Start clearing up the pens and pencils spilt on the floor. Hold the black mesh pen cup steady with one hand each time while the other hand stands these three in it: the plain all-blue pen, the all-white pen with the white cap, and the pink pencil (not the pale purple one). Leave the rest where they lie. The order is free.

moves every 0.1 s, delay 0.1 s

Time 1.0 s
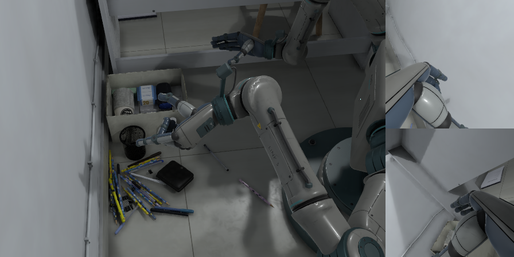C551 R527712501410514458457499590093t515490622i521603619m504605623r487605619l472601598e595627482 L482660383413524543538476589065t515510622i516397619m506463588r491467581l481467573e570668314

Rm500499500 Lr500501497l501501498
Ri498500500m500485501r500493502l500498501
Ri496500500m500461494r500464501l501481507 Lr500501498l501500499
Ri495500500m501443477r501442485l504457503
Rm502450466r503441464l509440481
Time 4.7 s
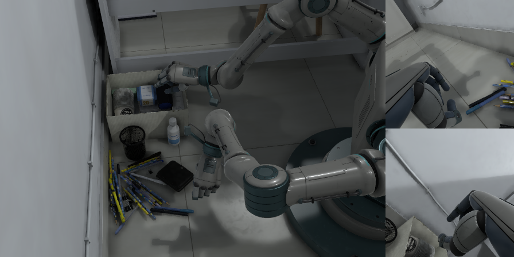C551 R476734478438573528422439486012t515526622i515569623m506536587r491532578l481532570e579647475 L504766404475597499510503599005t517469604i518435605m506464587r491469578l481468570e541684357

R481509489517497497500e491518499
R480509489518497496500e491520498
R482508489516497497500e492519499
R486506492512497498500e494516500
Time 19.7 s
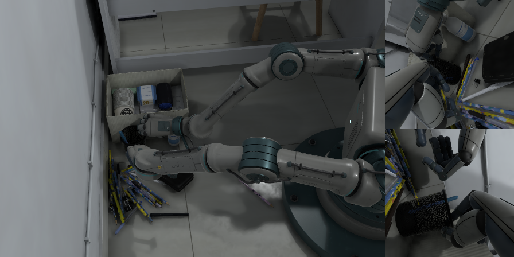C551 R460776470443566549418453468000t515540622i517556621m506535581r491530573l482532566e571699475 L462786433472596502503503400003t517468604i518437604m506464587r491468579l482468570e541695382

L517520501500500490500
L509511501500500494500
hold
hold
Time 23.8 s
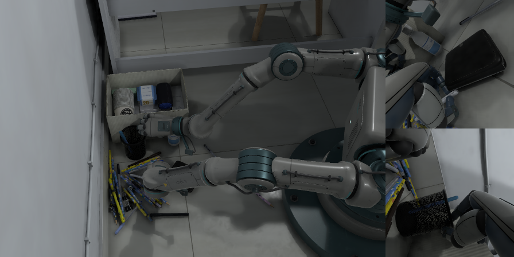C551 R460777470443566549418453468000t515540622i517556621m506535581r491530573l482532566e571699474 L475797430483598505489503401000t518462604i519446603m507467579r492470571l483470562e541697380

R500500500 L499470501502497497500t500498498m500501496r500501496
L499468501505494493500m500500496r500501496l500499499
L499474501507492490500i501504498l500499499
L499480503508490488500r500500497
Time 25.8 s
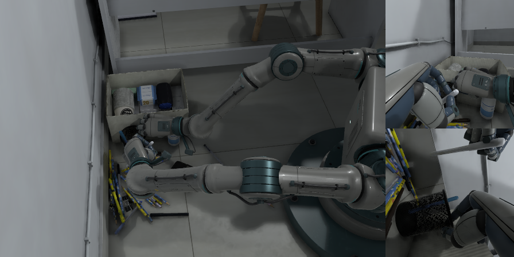C551 R460777470443566549418453468000t515540622i517556621m506535581r491530573l482532566e571699475 L466756441532567567576525440000t518462604i520445603m507467573r492471566l483469558e540693370

L491489506508488488500
L490489507509488488500
L489490507509488488500
L490491506508489488500
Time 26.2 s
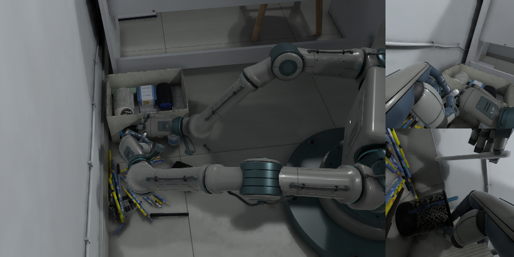C551 R460777470443566549418453468000t515540622i517556621m506535581r491530573l482532566e571699475 L462751444530553579588517455000t518462604i520445603m507467573r492471566l483469558e541693369

L490491507508489488500
L490492508509488488500
L491494508509488488500
L490495507509488488500
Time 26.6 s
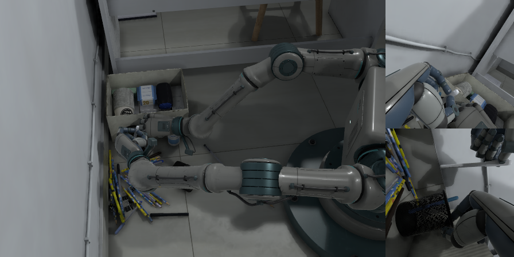C551 R460777470443566549418453468000t515540622i517556621m506535581r491530573l482532566e571699475 L457746448523535591597502475000t518462604i520445603m507467573r492471566l483469558e541693369

L490495507508489489500
L491496508508489488500
L492497508509488488500
L491498507509488488500
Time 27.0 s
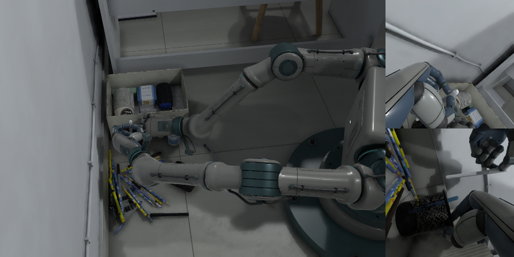C551 R460777470443566549418453468000t515540622i517556621m506535581r491530573l482532566e571699475 L453744452511520597599486492000t518462604i520445603m507467573r492471566l483469558e540694370

L491499507508488488500e500499505
L492499508508489488500
L493500507508489488500
L493502507509488488500
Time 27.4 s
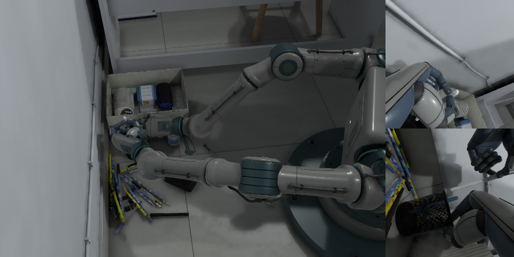C551 R460777470443566549418453468000t515540622i517556621m506535581r491530573l482532566e571699474 L449743455496507600594468506000t518462604i520445603m507467573r492471566l483469558e540694372

L493503507509488489500
L494504506508489489500
L496503505506491490500
L497502504505493493500
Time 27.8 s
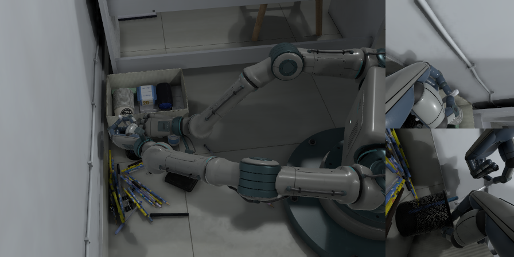C551 R460777470443566549418453468000t515540622i517556621m506535581r491530573l482532566e571699474 L446744457482498598587453515000t518462604i520445603m507467573r492471566l483469558e540696372

L498501502503496496500
hold
hold
hold
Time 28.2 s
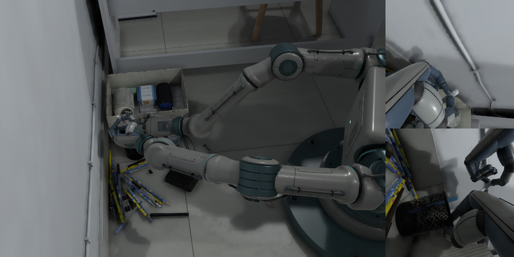C551 R460777470443566549418453468000t515540622i517556621m506535581r491530573l482532566e571699475 L445744458477495597583448517000t518462604i520445603m507467573r492471566l483469558e540696373

L499510500500501501500
L499521500500501502500
L500526499500501502500t499497497r500499498
L500524498500501502500t499498498
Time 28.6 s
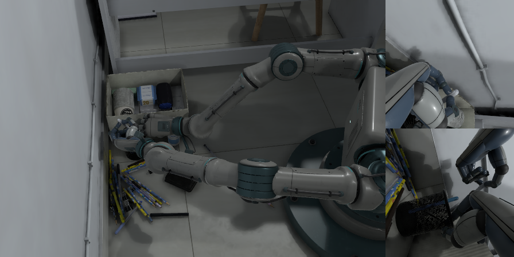C551 R460777470443566549418453468000t515540622i517556621m506535581r491530573l482532566e571699475 L445753458478495598585450516000t518462604i520445603m507467573r492471566l483469558e540702374

L500524499501501501500l501500501
L500524499501501501500t500498498
L500524499500501502500
L499523499500501502500
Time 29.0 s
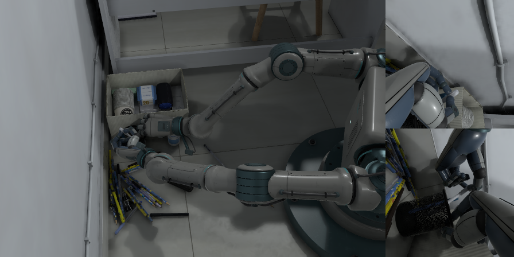C551 R460777470443566549418453468000t515540622i517556621m506535581r491530573l482532566e571699475 L445764457480494598586452514000t518462604i520445603m507467573r492471566l483469558e540711377

L499520500500501502500
L499515499500501501500t500498499i500503498
Lt500499499i500501499r500500499
L500502500t500501500i500499500r500500499l500500499
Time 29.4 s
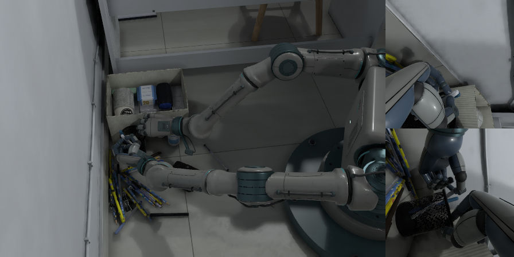C551 R460776470443566549418453468000t515540622i517556621m506535581r491530573l482532566e571699474 L445769457482494598587453513000t518462604i520444603m507467573r492471566l483469558e542718381

L500500500t500503500i500497501r499500500l500500499
Lt500506500i500496501r499500500l500500501
Lt500509501i499490502m500499506r500500503l500500506
Lt500505500i499492501m500498509l500500505
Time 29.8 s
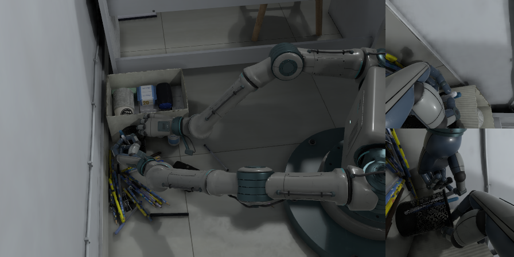C551 R460777470443566549418453468000t515540622i517556621m506535581r491530573l482532566e571699475 L445769457482494598587453513000t518469604i519439605m507467574r492471567l483469559e542718381

Li499495500m500497510r500500506l500499509
Lm500498507r500500505l500499505
Li499500500m500498505r499500505
Lr499499503l500499502
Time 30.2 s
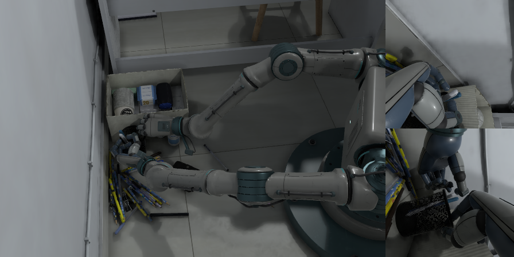C551 R460777470443566549418453468000t515540622i517556621m506535581r491530573l482532566e571699475 L445769457482494598587453513006t518471604i518434605m507465585r492471574l482469566e542718381

Ll500499502
Lr500499502l500499502
L500499499r500499502l500499502
L503491496
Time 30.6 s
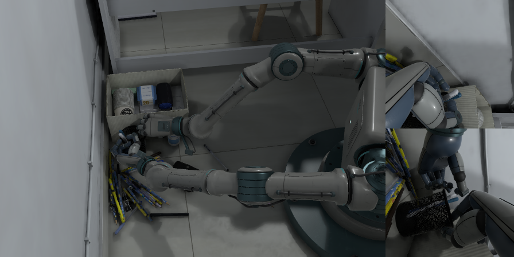C551 R460777470443566549418453468000t515540622i517556621m506535581r491530573l482532566e571699475 L445768457482494598587453513007t518471604i518434605m507464586r491469577l482467568e542718381

L506482493500500501500
L512474490499504504500l500500502
L518472489499508507500
L521477489498511510500
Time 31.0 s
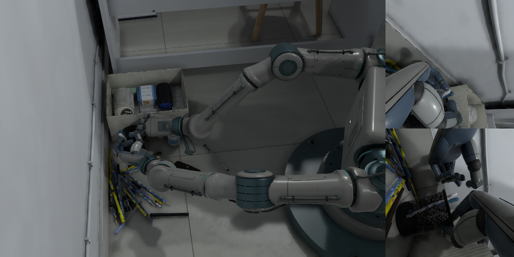C551 R460777470443566549418453468000t515540622i517556621m506535581r491530573l482532566e571699475 L451757452489493599591460507007t518471604i518434605m507464586r491469578l482467570e540707369

L522485492497513512500
L522489493497514512500
L522492493498514512500
L523493492498514513500e501493492
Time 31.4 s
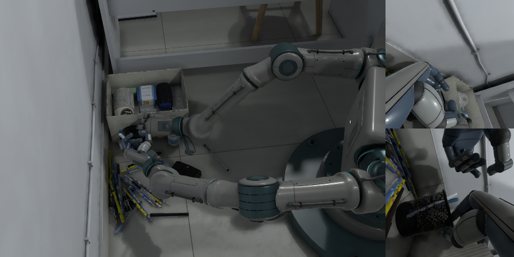C551 R460777470443566549418453468000t515540622i517556621m506535581r491530573l482532566e571699475 L462753449510497599597477490007t518471604i518434605m507464586r491469578l482467570e540702362

L524494492497515513500
L525494492497515513500
L526496492497514513500
L525497491497514512500
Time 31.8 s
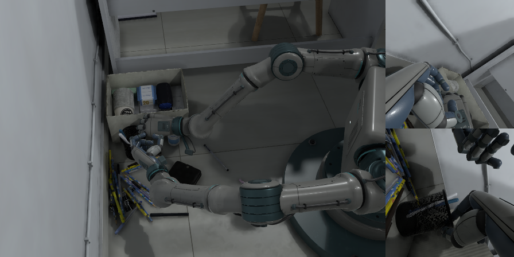C551 R460777470443566549418453468000t515540622i517556621m506535581r491530573l482532566e571699475 L472751446527504596596493473007t518471604i518434605m507464586r491469578l482467570e541699358

L526498491497514512500
L526499491498514512500
L526500492498514513500
L526501492497514513500
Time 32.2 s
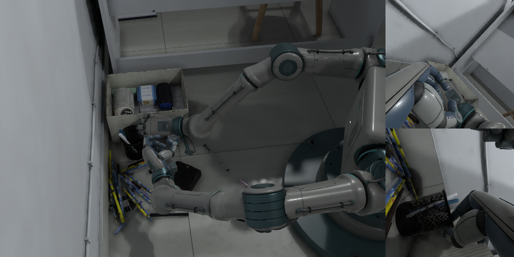C551 R460777470443566549418453468000t515540622i517556621m506535581r491530573l482532566e571699475 L485750441546516587587512452007t518471604i518434605m507464586r491469578l482467570e542697354

L527502492497514512500
L527504492497514512500
L527505492497514512500
L527505492497513512500e500493500
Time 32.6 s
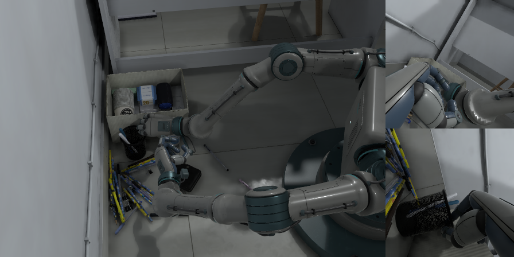C551 R460777470443566549418453468000t515540622i517556621m506535581r491530573l482532566e571699475 L496752438558528577574523436007t518471604i518434605m507464586r491469578l482467570e543694351

L527507492498514513500
L526507493498514513500
L526509494497513512500
L525509495497514512500
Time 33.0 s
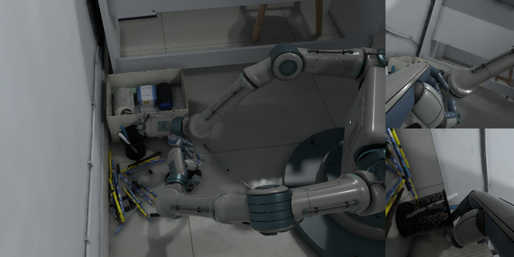C551 R460777470443566549418453468000t515540622i517556621m506535581r491530573l482532566e571699475 L509756434565542563554533423007t518471604i518434605m507464586r491469578l482467570e544691351

L525510494497514512500
L524511495497513512500
L524511495497513512500
L523512495497514512500
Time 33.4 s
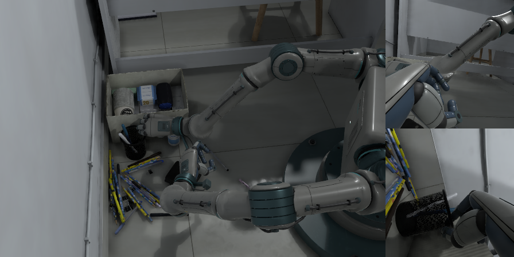C551 R460777470443566549418453468000t515540622i517556621m506535581r491530573l482532566e571699475 L520761431567557548531537412007t518471604i518434605m507464586r491469578l482467570e544688352

L522512496497514513500
L522514498497513513500e500490510
L521514498497513512500
L519514498497514512500
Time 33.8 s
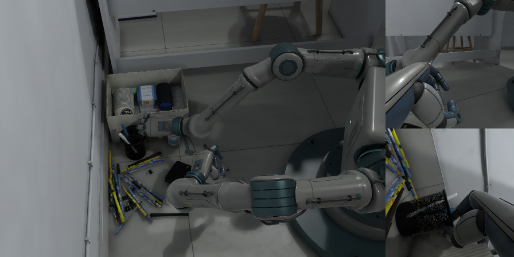C551 R460777470443566549418453468000t515540622i517556621m506535581r491530573l482532566e571699475 L529768429563571532505537407007t518471604i518434605m507464586r491469578l482467570e544684355

L518514498497513512500
L518515500497513512500
L516515500497513512500
L514515501497513512500
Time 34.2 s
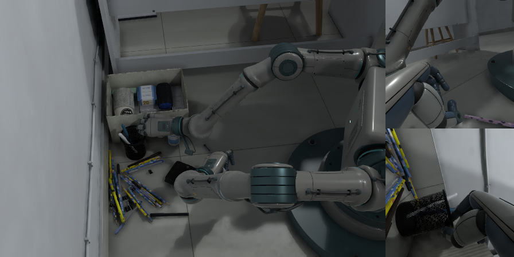C551 R460777470443566549418453468000t515540622i517556621m506535581r491530573l482532566e571699475 L537776428552584515476531408007t518471604i518434605m507464586r491469578l482467570e544681360

L513515501497513513500
L513515502497514513500
L512515502497514512500
L511515503498513512500
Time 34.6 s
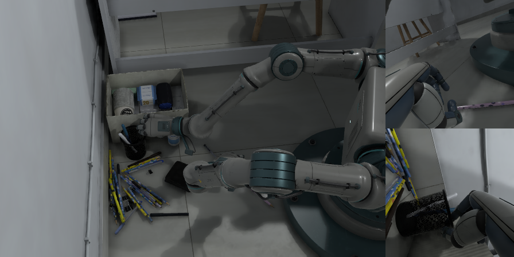C551 R460777470443566549418453468000t515540622i517556621m506535581r491530573l482532566e571699474 L542783428537593503453521414007t518471604i518434605m507464586r491469578l482467570e545678367

L509514504498513513500e502492521
L507514505497513513500
L506514505497512512500
L505511504498511510500
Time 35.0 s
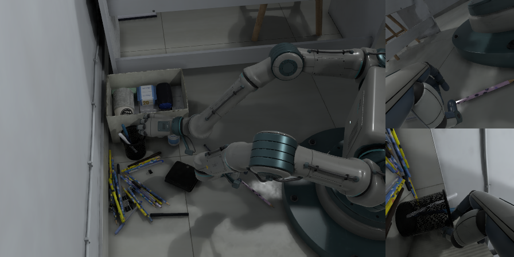C551 R460777470443566549418453468000t515540622i517556621m506535581r491530573l482532566e571699474 L545789430518598494434508425007t518471604i518434605m507464586r491469578l482467570e546676376

L503508503498508508500
L502504502499504504500
L501501500500501501500
hold
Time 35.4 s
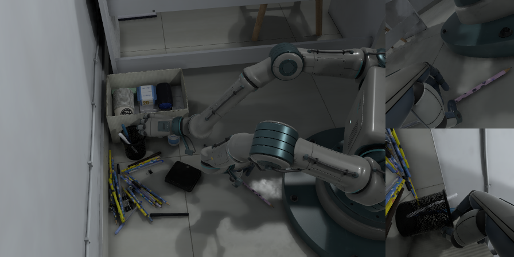C551 R460777470443566549418453468000t515540622i517556621m506535581r491530573l482532566e571699474 L545791430513599492430503429007t518471604i518434605m507464586r491469578l482467570e546675380

hold
L499508502
L498516504
L499517503
L499513502
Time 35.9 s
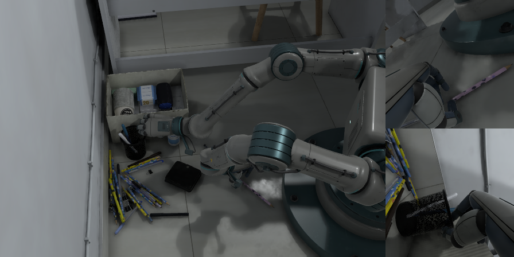C551 R460777470443566549418453468000t515540622i517556621m506535581r491530573l482532566e571699474 L545795431513599492430503429007t518471604i518434605m507464586r491469578l482467570e545679381

L500509501
L500507500
hold
hold
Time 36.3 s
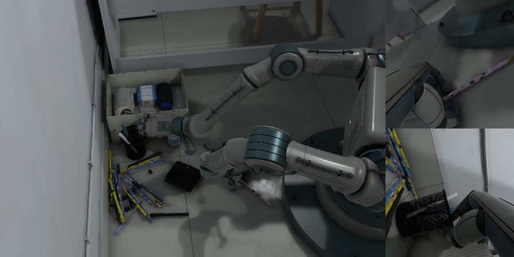C551 R460776470443566549418453468000t515540622i517556621m506535581r491530573l482532566e571699474 L545799431513599492430503429006t518470603i518434605m507464586r491469578l482467570e544681382

Lt499500501i500501500
Lt499495501i500505500
hold
Li501505499
L501502500t499497500i501505498
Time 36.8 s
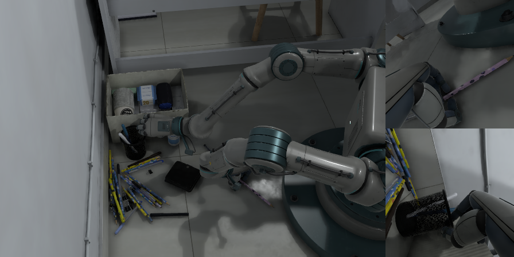C551 R460776470443566549418453468000t515540622i517556621m506535581r491530573l482532566e571699474 L544799431512599492430503429002t518468604i518439605m507464586r491469578l482467570e544681381

Lt499497500i501505498
Lt499497500i500505499
Lt500496500i501504499
Lt500496500i501504499
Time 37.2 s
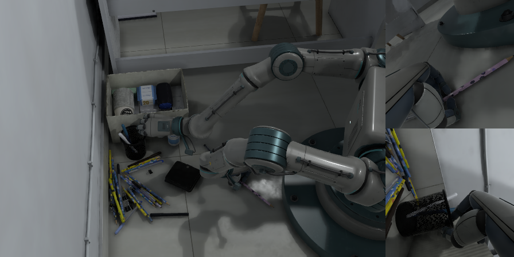C551 R460776470443566549418453468000t515540622i517556621m506535581r491530573l482532566e571699475 L544799431512599492430503429000t518465604i519445603m507464586r491469578l482467570e544681381

Lt500496500
Lt500496501
Lt500498499i500502499r500500499
Lt500497498i500503498m500501497r500501497l501501498
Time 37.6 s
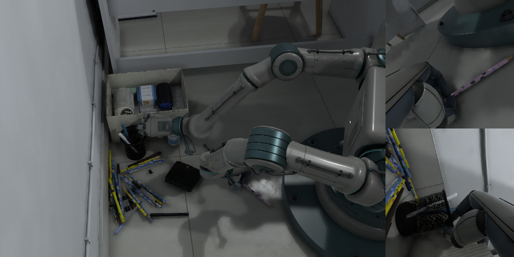C551 R460776470443566549418453468000t515540622i517556621m506535581r491530573l482532566e571699475 L544799431512599492430503429000t518463604i520447602m507464586r491469578l482467570e544681381

L501501501t500496498i501504498m500502496r500501496l501501497
L501498500m500502496r500501496l501501496
L501493500t500496498i501505497m500502496r500501496l501500497
L500486500t500495497i500506496m500501496r500501496l501500497
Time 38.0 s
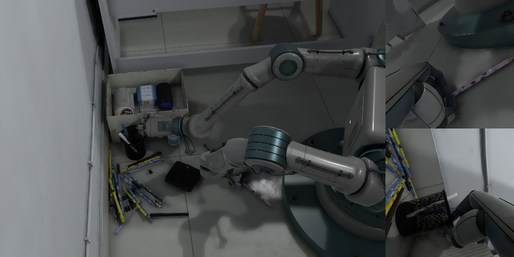C551 R460777470443566549418453468000t515540622i517556621m506535581r491530573l482532566e571699475 L545797431513599492430503429000t518462604i520447603m507466581r491470574l483468565e544680381

L499478500t500494497i500507496m500501496r500501496l501500496
L495470499501499502500t500496498i501505497m500501496r500501496e510476494
L489464498502498504500m500501496r500501496l501500496e513471489
L478465495504496508500m500501496r500501496e513473481
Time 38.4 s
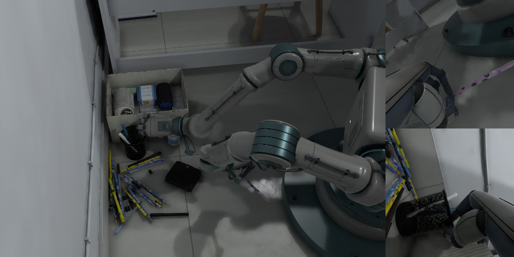C551 R460776470443566549418453468000t515540622i517556621m506535581r491530573l482532566e571699475 L541783431508600495432502427000t518462604i520447603m507467576r492472569l483469560e549670378

L469468494507494512500t501495497i501506496m500501496r500500496l501500498e513477476
L465469494508493514500t500496497i501504497m500500497
L465471493507493514500i501505497r500500497
L465471493507493514500r500499498
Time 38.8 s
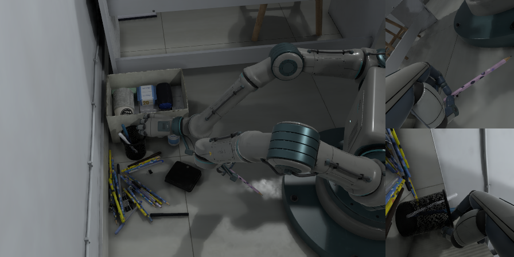C551 R460777470443566549418453468000t515540622i517556621m506535581r491530573l482532566e571699475 L525769429487599507440497420000t518462604i520447603m507468572r492472567l484469558e554661366

L466471494508493514500
L465471494508492515500r500499498
L465472494507492515500
L464473495507493514500r500500497
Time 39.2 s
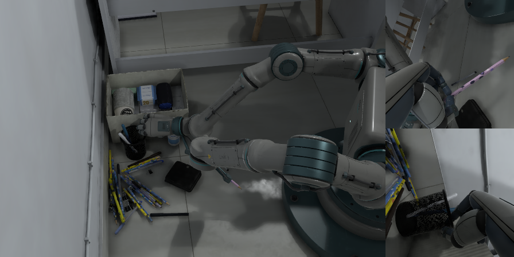C551 R460777470443566549418453468000t515540622i517556621m506535581r491530573l482532566e571699475 L508756427464592515451495413000t518462604i520447603m507468572r492471566l484469558e559657355

L463473496508493514500
L462474497508493515500r499500498
L460475499508493515500e501505487
L458476502507493515500e497508491
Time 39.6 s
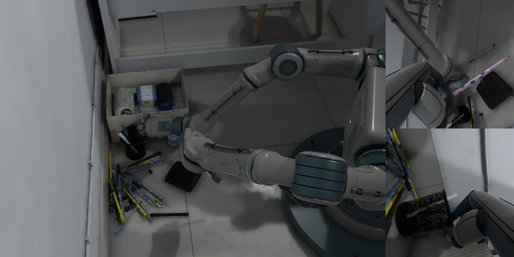C551 R460776470443566549418453468000t515540622i517556621m506535581r491530573l482532566e571699475 L490745426444580521461497408000t518462604i520447603m507468572r492471566l483469558e561659348

L457478504507493514500e493513492
L456481506507493513500t500495497i501506496m500500499
L455484509507494512500t501494496i502507495r500500497l500501500
L455488513507495512500t501493496m500500498
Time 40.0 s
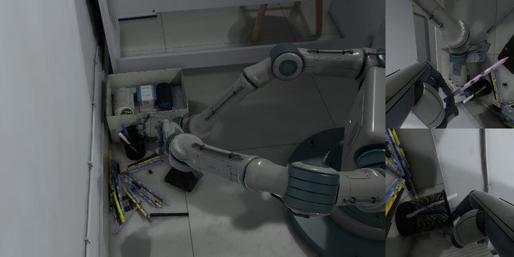C551 R460776470443566549418453468000t515540622i517556621m506535581r491530573l482532566e571699474 L472737429429567522470500405000t518462604i520447603m507468571r492471565l483469558e556666347

L455492517506495511500t501492495i502508494
L455496519505495510500t501491494i502509493l501500500
L455498522505496509500
L456500525505496509500
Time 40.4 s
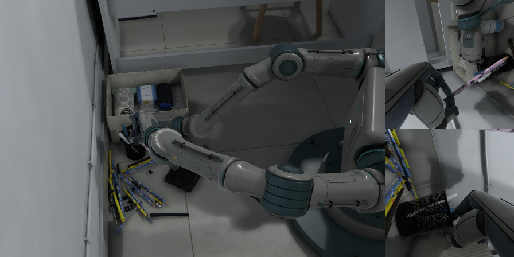C551 R460777470443566549418453468000t515540622i517556621m506535581r491530573l482532566e571699474 L451734437419554521477503403000t518462604i520447603m507467570r492471564l483469557e547678354

L461501529505496509500i502509494
L473505537505496509500
L485508544505496509500
L495509541504497507500
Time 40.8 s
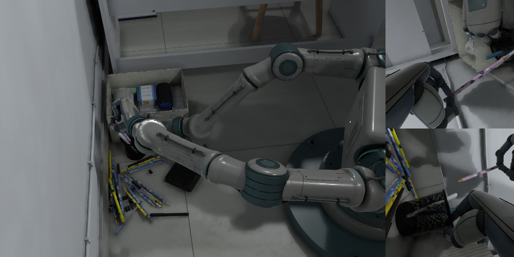C551 R460777470443566549418453468000t515540622i517556621m506535581r491530573l482532566e571699474 L438735454411541519483508402000t518462604i520447603m507468570r492471564l483469557e541693369

L502508531503498505500
L503504517502499503500
Lt500493495i502508494
Lt500495497i501505496
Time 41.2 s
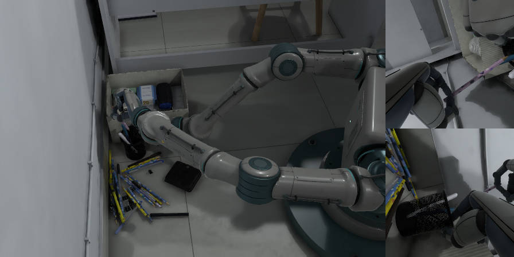C551 R460776470443566549418453468000t515540622i517556621m506535581r491530573l482532566e571699474 L439737460409538518484510402000t518462604i520447603m507468570r492471564l483469557e540699373

Lt500496498i501504497
Lm500500501r500499499l501500502
Lm500500502r500499500
L500506501500500499500
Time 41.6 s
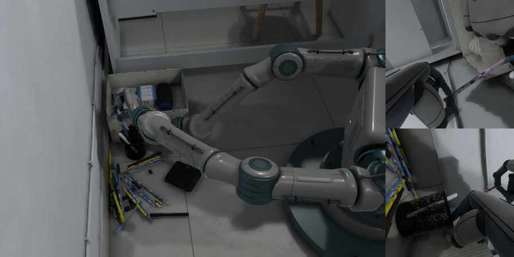C551 R460777470443566549418453468000t515540622i517556621m506535581r491530573l482532566e571699475 L439737460409538518484510402000t518462604i520447603m507468571r492471565l483469557e540699373

L500517501499500496500
L500525502499500494500
L499526501499500494500
L499527501499500494500
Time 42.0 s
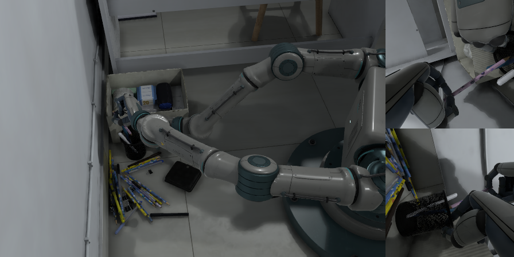C551 R460777470443566549418453468000t515540622i517556621m506535581r491530573l482532566e571699475 L439746461412544518485510402000t518462604i520447603m507468572r492471565l483469558e540702377

L499526501498500494500
L500527501498500493500
L500526501499500493500
L499523501499500495500
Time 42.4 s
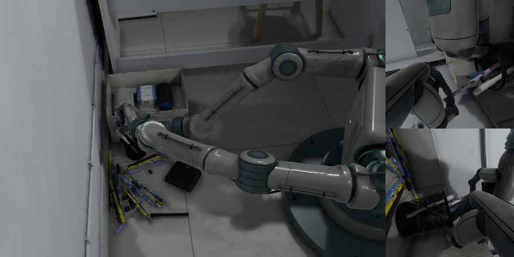C551 R460777470443566549418453468000t515540622i517556621m506535581r491530573l482532566e571699475 L439758461417553517485509401000t518462604i520447603m507468572r492471565l483469558e541707384

L500518501499500496500
L500511501499500497500t500498499i501502499l500500501
L500504501t499500500i500501500r500500499l499500500
L500501500t500503501i499498500r501500500l501500500
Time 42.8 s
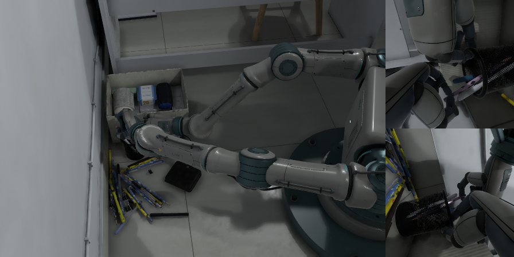C551 R460777470443566549418453468000t515540622i517556621m506535581r491530573l482532566e571699475 L439764462420557516486508401000t518462605i520447603m507468572r493471565l482470558e542711389

Lt500504500i499496501r500500501l501500500
Lt500510499i498487502m500499503r499500503l500500502
Lt500506500i499489502m500500506r499499505l500499505
Lt500503500m500500508r499499506l500500507
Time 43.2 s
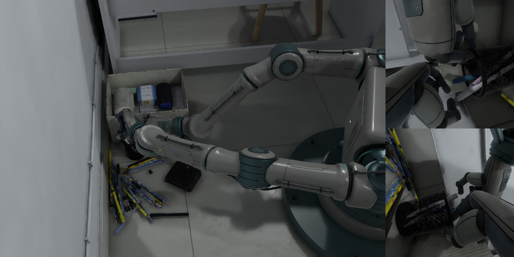C551 R460777470443566549418453468000t515540622i517556621m506535581r491530573l482532566e571699475 L439764461419557516486508401004t518470604i518436605m507467575r492470568l482469560e542711389

Lm499497510r499499505l500499508
Lm499497508l500499505
Lr500499503l500498504
Lm500499503r500499503l500499502
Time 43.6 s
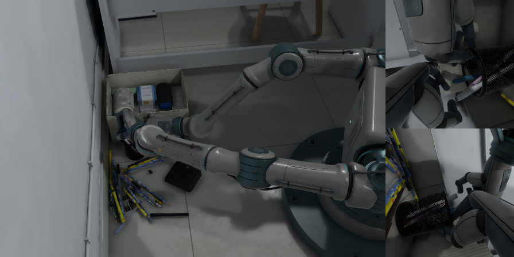C551 R460777470443566549418453468000t515540622i517556621m506535581r491530573l482532566e571699475 L439764461419557516486508401006t518470604i518434606m506465586r492469576l482468568e542711389

Ll500499502
Lm500499501r500500502l500499502
Rt500502500i500498500 L500497499
Rt499500500i500501500r500499500l501500500 L501490497
Rt500498500i500502500r500501500l499500500 L503482493
Rt500496500i499504501r500501500l500500501 L505476488
